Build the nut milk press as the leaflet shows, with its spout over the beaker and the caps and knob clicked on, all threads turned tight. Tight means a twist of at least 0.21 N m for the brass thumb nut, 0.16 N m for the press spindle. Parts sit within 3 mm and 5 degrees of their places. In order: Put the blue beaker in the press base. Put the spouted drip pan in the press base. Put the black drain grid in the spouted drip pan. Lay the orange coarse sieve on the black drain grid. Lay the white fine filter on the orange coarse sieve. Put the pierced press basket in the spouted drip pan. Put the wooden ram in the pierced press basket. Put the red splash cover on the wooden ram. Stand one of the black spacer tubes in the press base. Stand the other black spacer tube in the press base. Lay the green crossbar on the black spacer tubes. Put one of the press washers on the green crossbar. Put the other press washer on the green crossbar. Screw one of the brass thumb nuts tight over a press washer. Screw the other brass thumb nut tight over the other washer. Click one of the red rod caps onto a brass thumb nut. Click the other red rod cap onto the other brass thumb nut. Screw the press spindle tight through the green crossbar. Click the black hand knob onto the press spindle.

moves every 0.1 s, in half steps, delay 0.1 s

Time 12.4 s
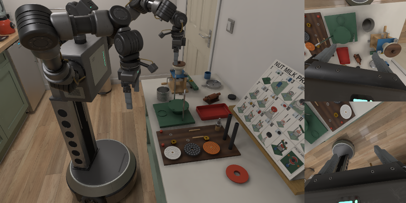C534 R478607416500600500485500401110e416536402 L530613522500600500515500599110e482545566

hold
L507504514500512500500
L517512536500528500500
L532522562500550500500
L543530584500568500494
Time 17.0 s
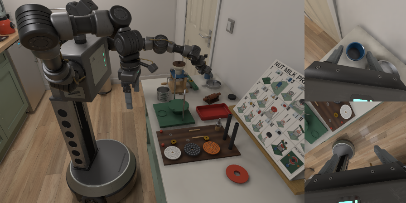C534 R478607416500600500485500401110e416536402 L605684612552574542563500422071e510614592

L498498501500500500475
hold
hold
hold
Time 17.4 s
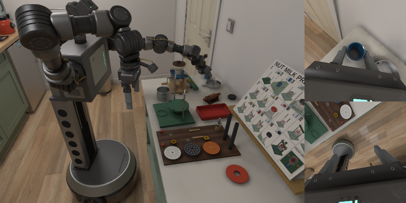C534 R478607416500600500485500401110e416536402 L604684612552574542563500422049e510614593

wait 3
L500500500
hold
hold
L495474498
L487448495500502500500e499450549
L465428488500506500500e494430588
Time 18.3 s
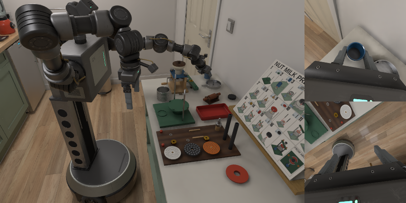C534 R479608416500600500485500401110e416536402 L604681612552574542562500422049e510613594

L446430480498510501500e484430601
L429428472500514500500e477422595
L420424468500514500500e472422580
L412422465500514500500e471424565
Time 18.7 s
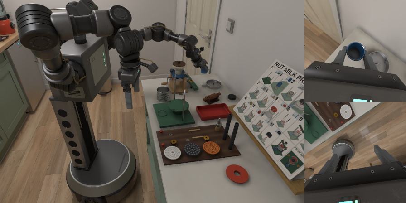C534 R478607416500600500485500401110e416536402 L594667607555574538557500418049e507599611

L411418463498514501500e469426555
L412420465501516502500e466416539
L412422465501516502500e461400521
L410422466501514502500e457396512
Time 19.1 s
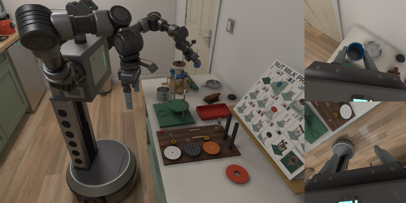C534 R478607416500600500485500401110e416536402 L577652600560574532548500412049e501584622

L407420465499514503500e452396506
L408422462499514503500e448398498
L407428460499514503500e446404493
L408434453501514502500e446408484
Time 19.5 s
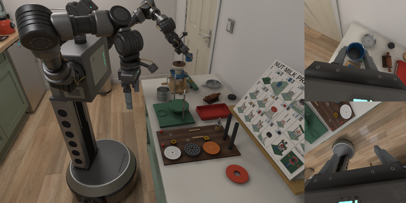C534 R478607416500600500485500401110e416536402 L558635591563574525537499407049e490560623

L407440445501516502500e445412473
L407448436501516502500e452424465
L406458430501516502500e458434458
L408468420501514502500e455432440
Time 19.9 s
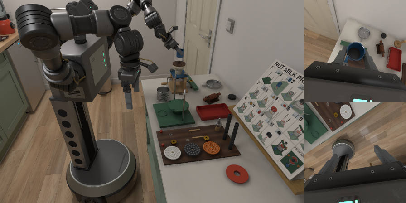C534 R478607416500600500485500401110e416536402 L540624579565574518527499404049e480545618

L412478416499514503500e454434424
L413488409499514503500
L416496405501516502500
L417500402501516502500
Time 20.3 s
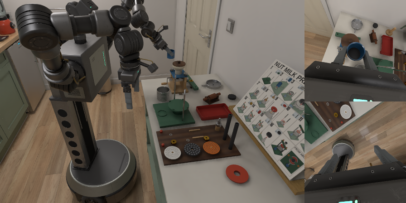C534 R478607416500600500485500401110e416536402 L526621564566574512518499402049e474536607

L420502403501514502500e466468403
L419502401499514503500e459470402
L419500401500514500500
L419502401500516500500
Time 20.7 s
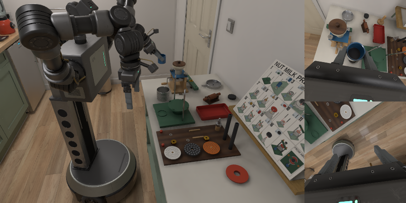C534 R478607416500600500485500401110e416536402 L510621545567574505508500400049e468529588

L423508400501518502500
L432522397499522503500
L448538396498522501500
L467560400500522500500
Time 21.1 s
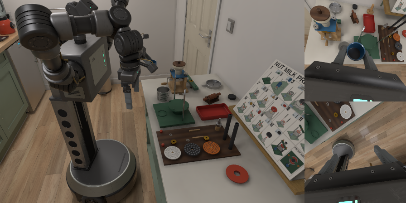C534 R478607416500600500485500401110e416536402 L495625523567574496494500400049e461528565

L489578410500520500500
L512592423500518500500e560582413
L531600436498516501500e585604432
L544604448498514501500e594614450
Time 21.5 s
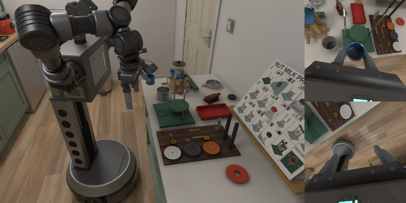C534 R478607415500600500485500401110e416536402 L495639508566574489483500401049e466538551

L549604454500514500500
L550606456500516500500
L550604456499516498500e568612485
L546594462499514498500e559602494
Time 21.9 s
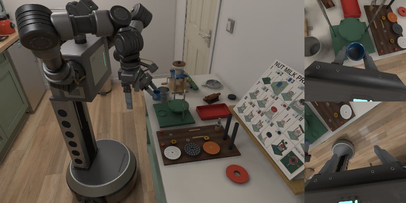C534 R478607416500600500485500401110e416536402 L504659499564575482473500404049e482558542

L540576472499512498500e545584501
L528550484e532558507
L514524493500504500500e523536511
L504506500e510512506
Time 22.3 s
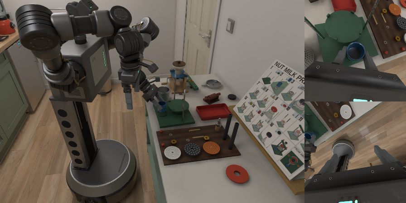C534 R478607416500600500485500401110e416536402 L511673493563574478467500406049e492577542

hold
hold
L500500500
L501504502
L499508503
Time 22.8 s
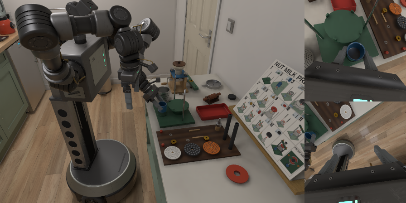C534 R478607416500600500485500401110e416536402 L511673493563574477466500406049e492577542

L499512503
L498512501
L499512503
L499512503
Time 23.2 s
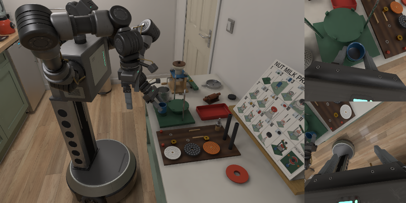C534 R478607416500600500485500401110e416536402 L511675493563574477466500406049e493578542

L499512503
L500512500
L500512500e507520501
L500512500
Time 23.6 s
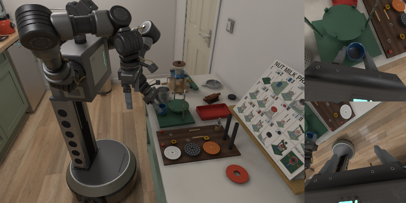C534 R478607416500600500485500401110e416536402 L511677494563574477466500406049e493580542

L498510501
L501504502
hold
hold
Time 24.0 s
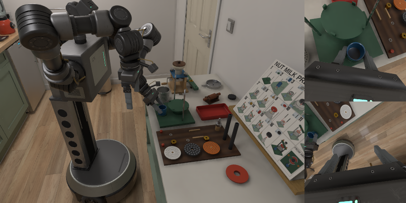C534 R478607416500600500485500401110e416536402 L511679494563574477466500406049e494583542

hold
L500502500500500500513
hold
hold
hold
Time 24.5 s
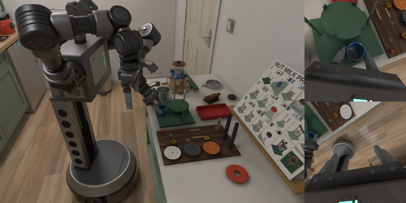C534 R478607416500600500485500401110e416536402 L511679494563574478466500406062e494583542

hold
hold
L500474500
L503448501
L515422504
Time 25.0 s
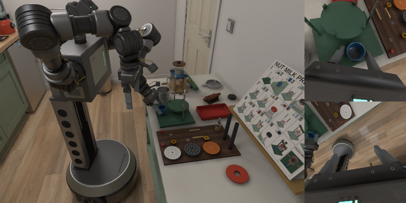C534 R478607416500600500485500401110e416536402 L511678494563574477466500406062e494583542

L529414508
L553408512
L571410514500500500495
L585410519
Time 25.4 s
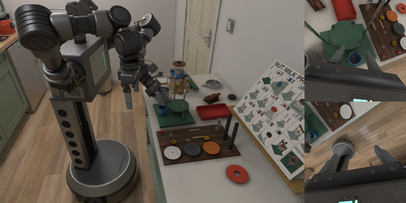C534 R478607416500600500485500401110e416536402 L516662495563574477466500406062e494571551

L588414522500502500495
L593420531e510466584
L594430539500502500495e508474581
L599444552e511486582
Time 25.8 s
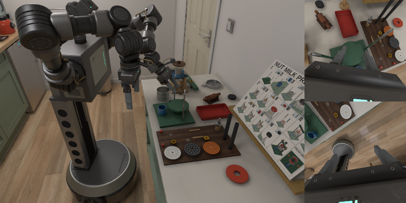C534 R478607416500600500485500401110e416536402 L533646499563574477466500406053e496563567

L600458560498500501495e513500582
L600474569e514508580
L597484575500500500495
L595494581
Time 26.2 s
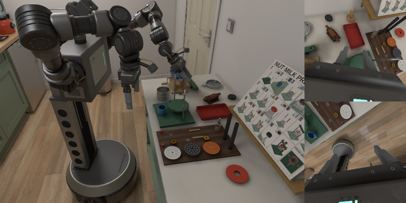C534 R478607416500600500485500401110e416536402 L552637511562575477466500406043e498562583

L591504583499502498496
L590516585
L587524589500500500496
L581534590500500500500
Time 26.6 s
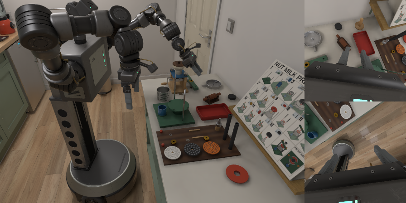C534 R478607416500600500485500401110e416536402 L570637527562574476465500406034e501567597

L577540590e510538548
L572548589
L567554588
L562564586
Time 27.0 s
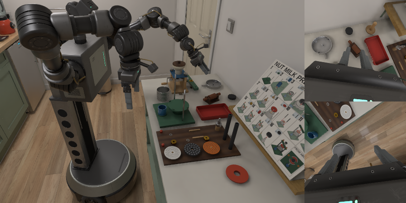C534 R478607416500600500485500401110e416536402 L585645544562575476465500407030e503575606

L558570587500502500497e511570541
L555570587e509574538
L555570587e509570527
L555570587e509566514
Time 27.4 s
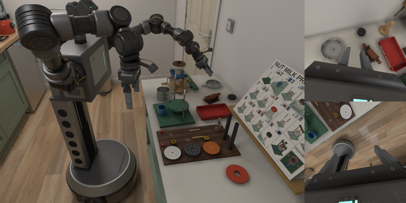C534 R478607416500600500485500401110e416536402 L596658562562575476464500407027e505588614

L554570583e508562503
L545560569
L533542551
L518522529
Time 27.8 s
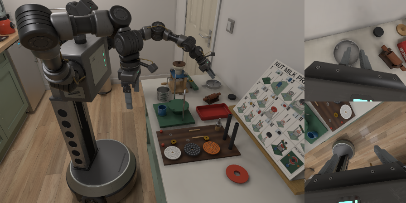C534 R478607416500600500485500401110e416536402 L606671578562575475463499407027e507600615

hold
hold
hold
hold
